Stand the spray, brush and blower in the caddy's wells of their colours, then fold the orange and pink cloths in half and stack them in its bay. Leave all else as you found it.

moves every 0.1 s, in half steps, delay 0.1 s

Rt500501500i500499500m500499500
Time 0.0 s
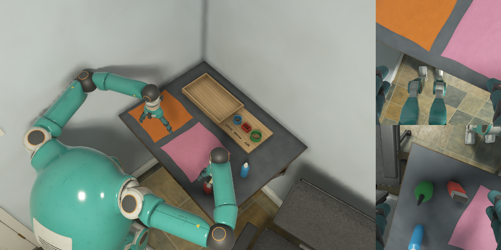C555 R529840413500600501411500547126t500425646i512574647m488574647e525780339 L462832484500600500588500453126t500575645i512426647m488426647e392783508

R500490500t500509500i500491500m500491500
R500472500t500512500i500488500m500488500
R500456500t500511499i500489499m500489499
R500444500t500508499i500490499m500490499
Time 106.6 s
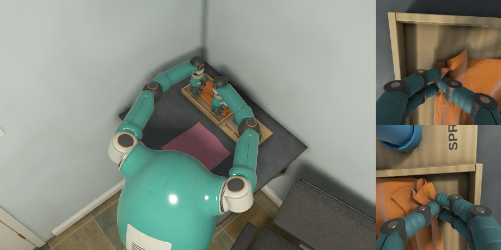C555 R540871530505600503422506437000t500493646i512504647m488506647e563806458 L514871563504600503578494563000t500506645i512496646m488494646e460803507

R500456502505500493500 L502456498505500493500
R500452502505500493500 L502450500505500493500
R502452500505500495500 L502452502505500493500
R502470500503500496500 L502470500
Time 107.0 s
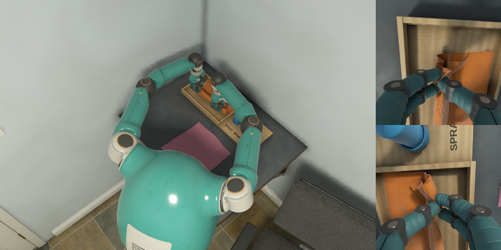C555 R540862531509599507423512437000t500494646i512504647m488506647e565801458 L514862562509599507577489562000t500506645i512496646m488494646e452798510

hold
R500500500
hold
hold
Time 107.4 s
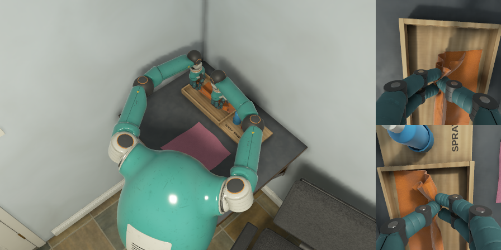C555 R540858531511599508423514437000t500494646i512504647m488506647e566799458 L515858563511599509577486562000t500506645i512496646m488494646e450796510

hold
R504486503503502496500 L502484502503500496500
R505470507505502495500 L505468507505500495500
R505454509507500493500 L506454511507500491500
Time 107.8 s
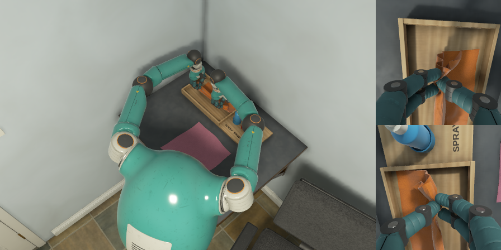C555 R541856531513599510423516438000t500494646i512504647m488506647e566798458 L515856563512599510577484562000t500506645i512496646m488494646e450795510

R506450511507500491500 L506452511507500491500
R512450514508500489500 L510450516508500489500
R516452517508500489500 L513452518508500489500
R519454521508500487500 L517454521508500489500
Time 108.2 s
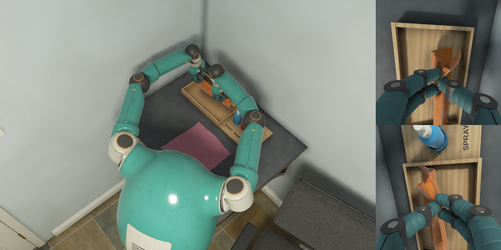C555 R543846534519597515424524439000t500494646i512504647m488506647e566792458 L517845566519597515576475561000t500506645i512496646m488494646e447791511

R521456523510500487500 L521458523510500487500
R522462526510500485500 L524460526512500486500
R524466528510500485500 L524464528512500486500
R521472523510500489500 L523472524510500489500
